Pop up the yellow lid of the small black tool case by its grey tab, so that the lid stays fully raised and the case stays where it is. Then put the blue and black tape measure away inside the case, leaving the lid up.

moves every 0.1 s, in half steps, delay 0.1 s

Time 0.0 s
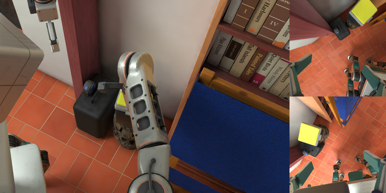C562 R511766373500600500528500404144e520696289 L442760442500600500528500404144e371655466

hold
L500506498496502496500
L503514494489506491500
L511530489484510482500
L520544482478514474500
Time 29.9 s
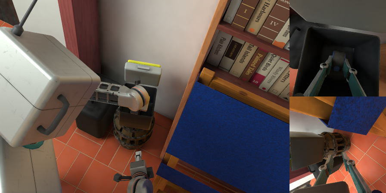C562 R526872369504573568527565429030e525781252 L523869429507593535598500479031e435811423

L500526500
L500518500
hold
L500500500
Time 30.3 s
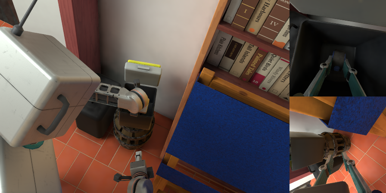C562 R526872368504573568527565429030e525781252 L523874429508594535598500479031e435811423

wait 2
L500500500
L500502500500500500521
hold
L500502500
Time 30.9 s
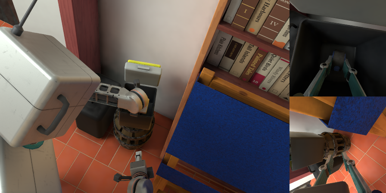C562 R526872368504573568527565429030e525781252 L523874429508594534598500479031e435811423

L500500500
hold
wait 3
L500494500
L500472500
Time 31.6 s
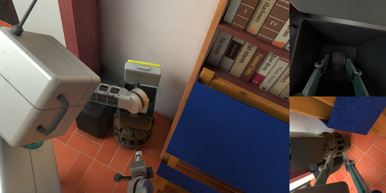C562 R526872368504573568527565429030e525781252 L522874429508594535598500479052e435811423

L500448500
L502426498e503502490
L502414496e507502487
L505396494502502498500
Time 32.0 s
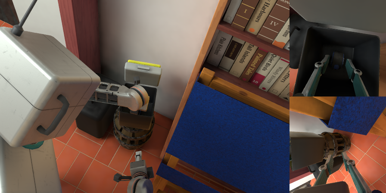C562 R526872368504573568527565429030e525781252 L522867429508594534598499479052e434811422

L503382488502502496518
L503378472503502494500
L502384456503502492500e524510414
L503408452503502494500e524506420
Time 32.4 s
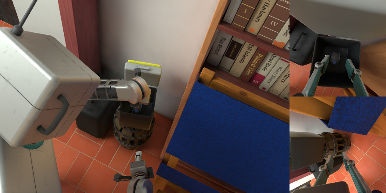C562 R526872368504573568527565429030e525781252 L523847427511593535597497477056e436812415

L502432458503500494500e520502440
L500462474502500498500e513500465
hold
L500496496
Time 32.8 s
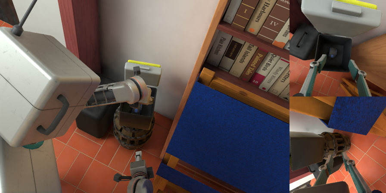C562 R526872368504573568527565429030e525781252 L523833420515592535597493476070e440813404

hold
hold
hold
hold
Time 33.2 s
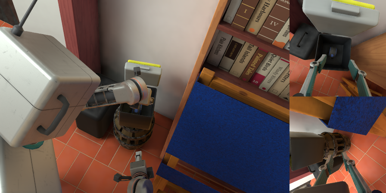C562 R526872368504573568527565429030e525781252 L523833419515592536597494476070e440813403

hold
hold
hold
hold
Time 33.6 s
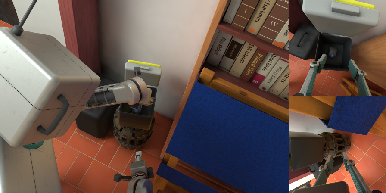C562 R526872368504573568527565429030e525781252 L523833419515592536597494476070e440813403

hold
hold
hold
hold
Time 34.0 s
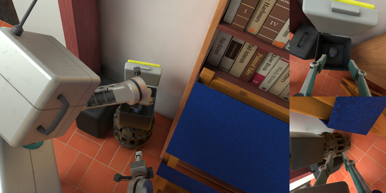C562 R526872368504573568527565429030e525781252 L523833419515592536597494476070e440813403

done
